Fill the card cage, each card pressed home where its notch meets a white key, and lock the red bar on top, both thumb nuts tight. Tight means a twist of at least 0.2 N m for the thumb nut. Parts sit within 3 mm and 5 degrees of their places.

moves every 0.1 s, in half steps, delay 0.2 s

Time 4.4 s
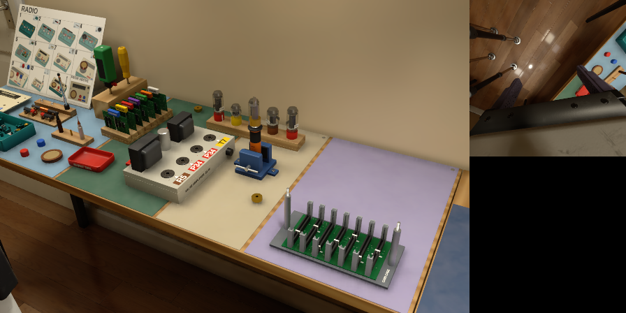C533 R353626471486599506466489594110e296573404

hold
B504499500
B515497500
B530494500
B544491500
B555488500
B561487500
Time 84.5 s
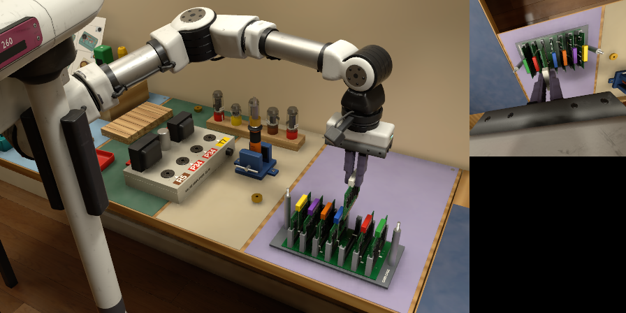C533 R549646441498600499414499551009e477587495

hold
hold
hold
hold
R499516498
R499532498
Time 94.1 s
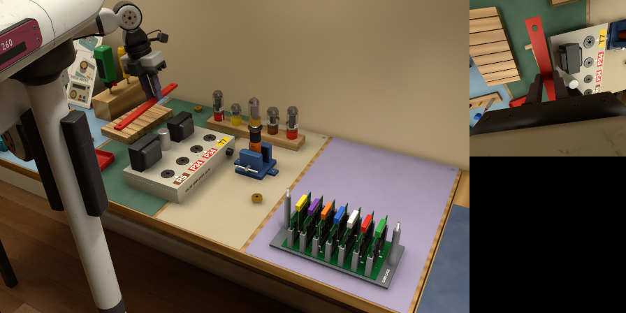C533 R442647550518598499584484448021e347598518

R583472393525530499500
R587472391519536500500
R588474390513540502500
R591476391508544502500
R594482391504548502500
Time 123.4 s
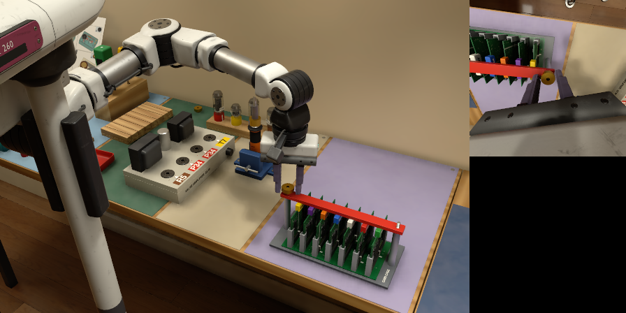C533 R519659459499600499400499496031e452597522

R499500498500372500500
R500500500502370499500
R500500500502370499500
R499500498499372498500
R499500498499372498500
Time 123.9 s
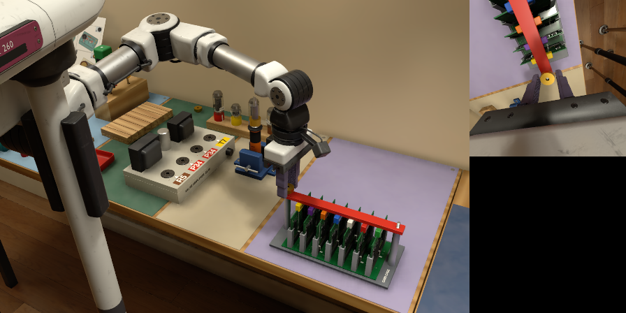C533 R518659459499600499460499408031e452592521

R500500500500370500500
R502498499500370500500
R502500499500372500500e501482495
R502500499500372500500
R500500500500372500500
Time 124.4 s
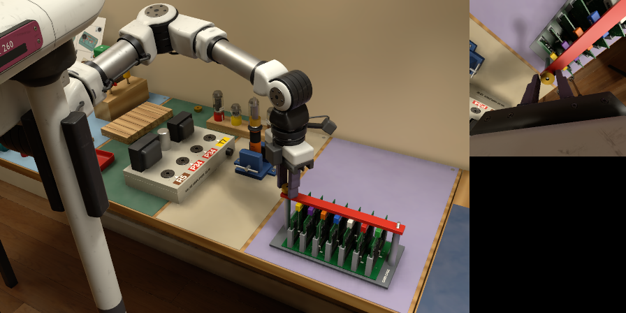C533 R518659459500600499565499424031e452587520

R501498502500370500500
R500500500500370500500
R503500501500380500468
R502500499500422500500
R500500500500466500500
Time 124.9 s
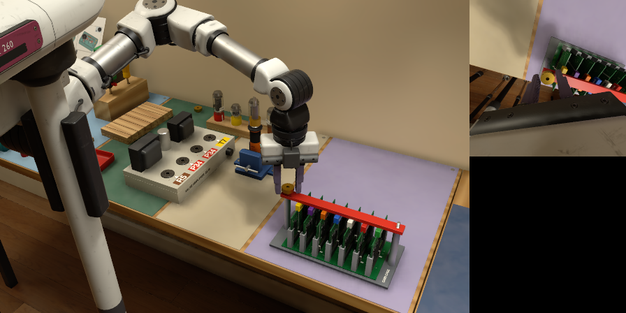C533 R518659459499600499597501525031e452581518

R500500500
R500500500
hold
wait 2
R500500500500550500500
R500500500500600500500e499526510
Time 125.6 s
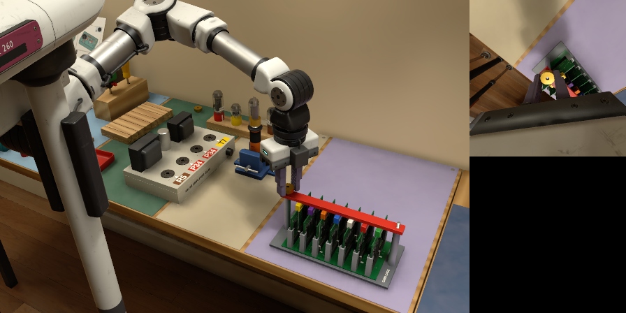C533 R518659459499600499588501548024e452580518

R500500500500626500500
R500500500500628500500
R500500500500628500500
R500500500500630500500
R500500500500628500500
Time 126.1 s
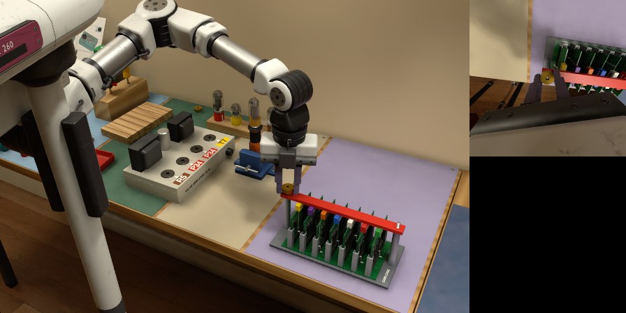C533 R518659459499600499593500463024e452586520

R500500500500628500500
R500500500500628500500e500528507
R500502500500630500500
R500502500500630500500
R502502499500628500500
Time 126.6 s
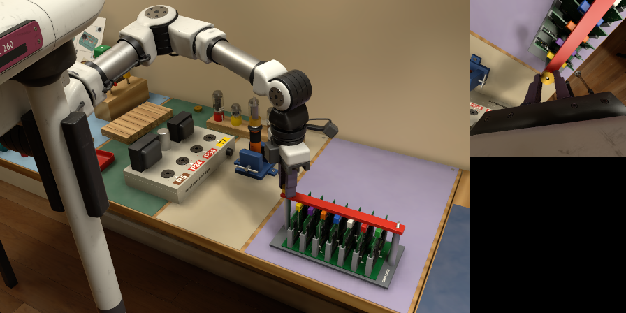C533 R518659459500600499508499400024e452592522

R502502499500628500500
R502502499500630500500
R502502499500630500500
R502502499500628500500
R502502499500628500500
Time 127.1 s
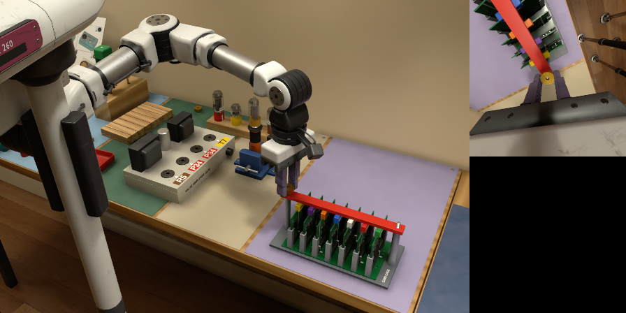C533 R518659460500600499408499460024e452596522

R501502497500628500500e503520501
R501502497500630500500
R501502497500630500500
R501502497500630500500
R501502497500628500500
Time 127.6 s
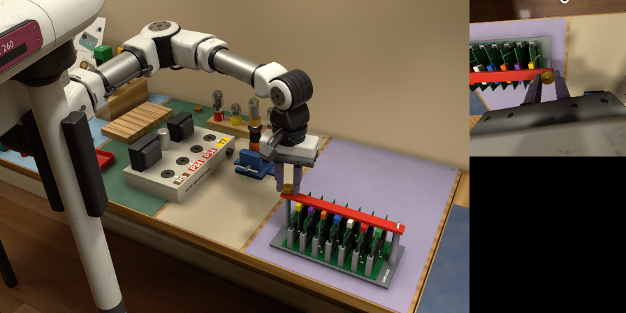C533 R519659460499600499417500556024e452599522

R501502497500628500500
R501502497500628500500
R500502496500630500500
R499502498500620500510e503512498
R499502498500580500508
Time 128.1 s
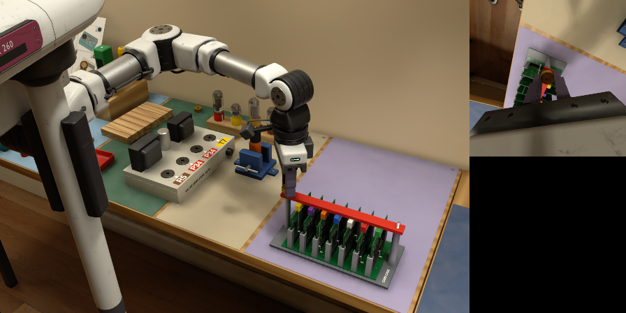C533 R519659459499600499513501599024e453601522

hold
R499502498500506500500
R500500500
hold
hold
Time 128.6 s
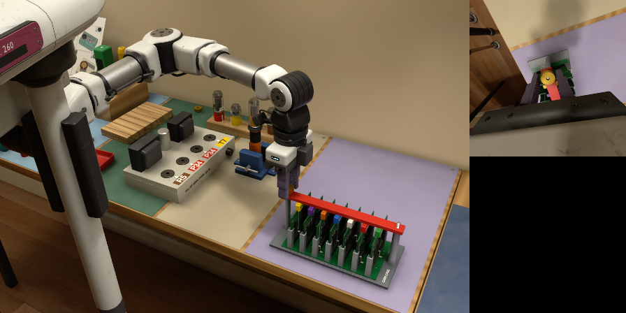C533 R519659459499600499556501583032e453603522

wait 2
R500500500500454500500
R500500500500408500500
R501500502500382500500
R501500502500380500500
R499500503500380500500
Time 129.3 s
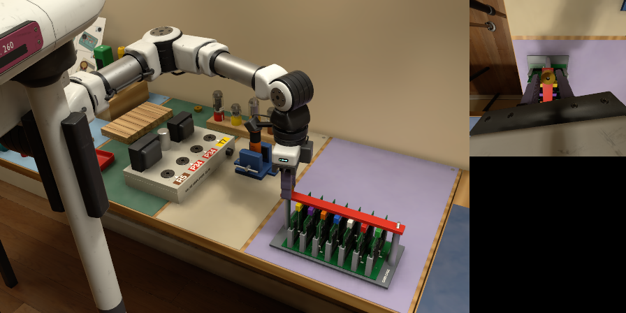C533 R519659459500600499509501600032e453601522

R498500501500380500500e498496501
R498500501500380500500
R500500500500380500500
R498500501500380500500
R500500500500380500500
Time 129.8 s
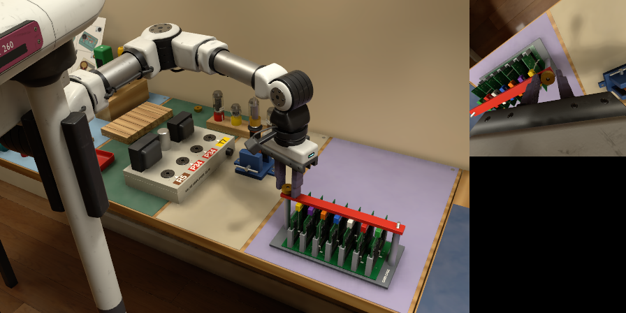C533 R519659459499600499419500558032e452599522

R498500501500380500500
R500500500500380500500
R497500499500380500500
R499500498500382500500
R499500498500382500500e497494502
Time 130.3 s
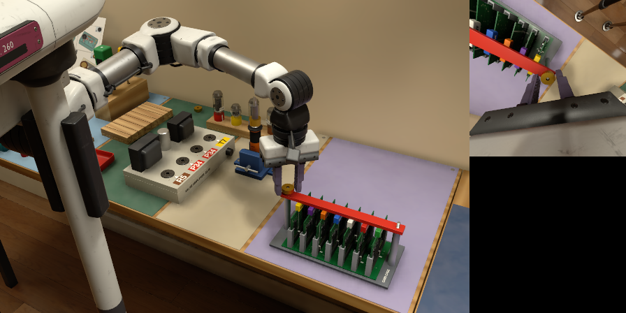C533 R518659459499600499409499459032e452596522

R500498500500388500468
R500500500500426500500
R500500500502468499500
hold
hold
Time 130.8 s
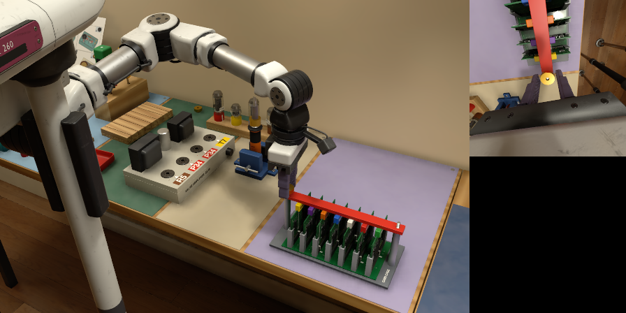C533 R518659459499600499460499408027e452594522

hold
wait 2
R500500500500544500500
R500500500500586500500
R500500500500610500500
R500500500500610500500
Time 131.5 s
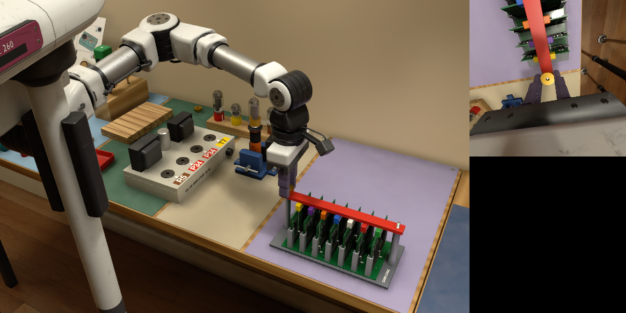C533 R518659459500600499437499423024e452595522

R500500500500612500500
R502500499500612500500
R502500499500612500500
R502500499500610500500
R502500499500610500500e501518502
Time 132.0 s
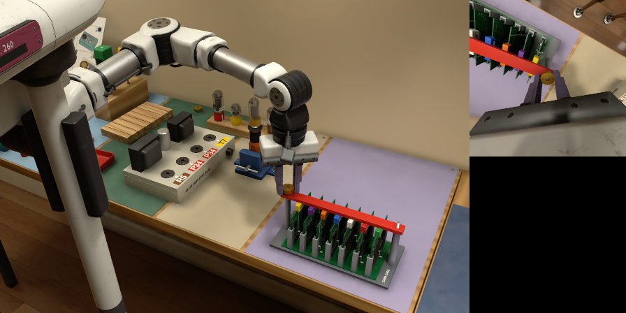C533 R518659459500600499400500508024e452597522

R502500499501610502500
R502500499501602502500
R502500499500592500500
R502500499500588500500
R501500497500588500500
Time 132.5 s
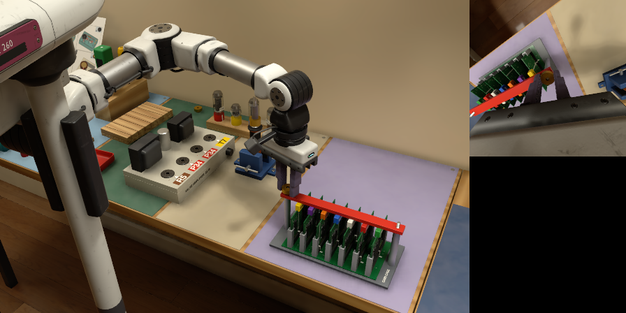C533 R519659459500600499444501583024e452600522

R501500497500590500500
R501500497500590500500
R501500497500590500500
R501500497500584500500
R499500498500556500500
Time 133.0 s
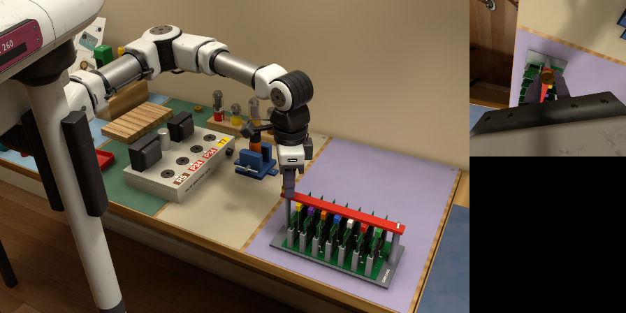C533 R519659459500600499515501599025e453601522

hold
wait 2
R499500498500502500516
Re502506499
hold
hold
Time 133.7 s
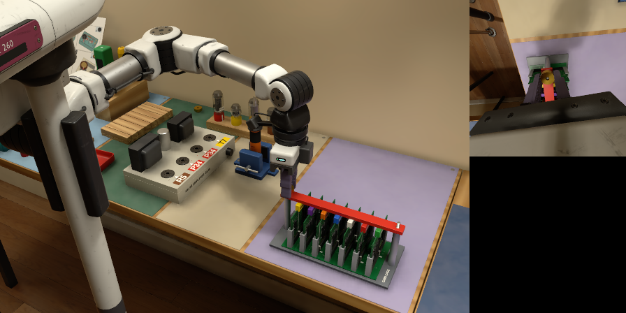C533 R519659459500600499538501593024e453602522

hold
hold
R499480503
R499446505500498500500
R485428530501494495500
R463438568504486484500
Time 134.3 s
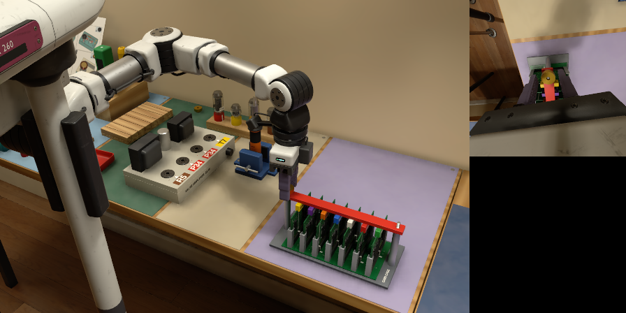C533 R519655459500600499538501592040e452600522

R444460602509478472500
R437476618513474462500e347496560
R437488621517470458500e335512551
R437492621517466458500
R435494622514460464500
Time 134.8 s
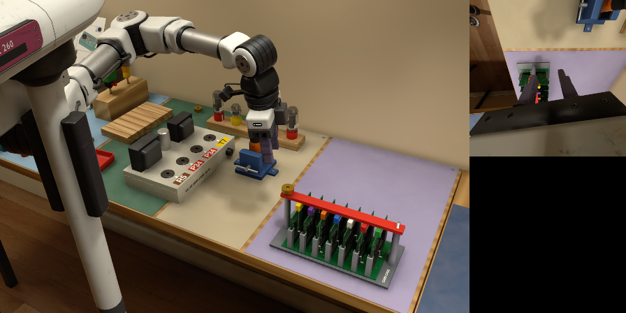C533 R508645480521598507522488597040e422596535

R433496623506454475500
R432498624503450485500
R433500626497446490500e395520488
R433504626495444491500e405526484
R435504626492444491500
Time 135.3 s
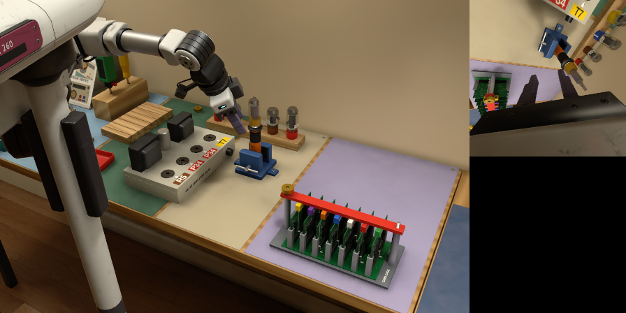C533 R490644514537589528475480595040e387600536

R438506627494444490500
R441506628496444489500
R442510627495446491500e456520484
R445510628491450493500e468520489
R447512627489454497500e483512494
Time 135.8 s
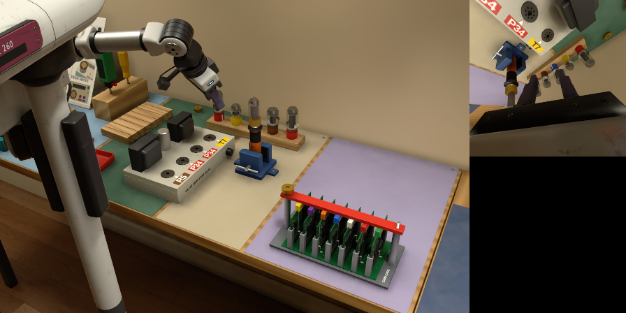C533 R475645547528588538432490573040e369606531

R447514627487460501500e495504499
R449516625488466503500e506502503
R450518624488470503500e513504506
R457530620488474500500e521514508
R467548613492478498500
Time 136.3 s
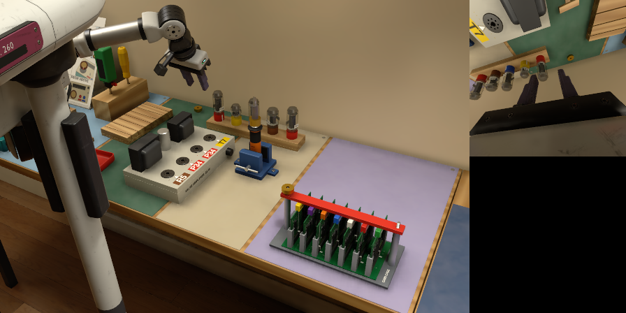C533 R464649576516592536413496549040e368608531

R480570593495484499500
R498588564
R509590539
R513578525502502499500
R510552517
